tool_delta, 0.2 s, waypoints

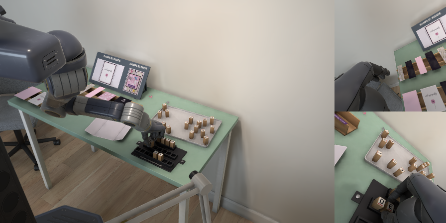R -63 767 887, 0 100 0, 57 0 82, 4, tips 15 32 124, 16 58 126, 7 45 63, -10 42 56, -22 42 51. L -680 480 1219, 0 100 0, -30 0 -95, 96, tips 15 12 123, 21 -106 124, 4 -106 125, -13 -107 122, -28 -104 102. Base. Camera 801, 0 57 82, 100 0 0

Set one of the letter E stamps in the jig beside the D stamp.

R500500502500500498496t501512497i502488496m500500500r500500501l501500500 L500500500500500500500 B500500500
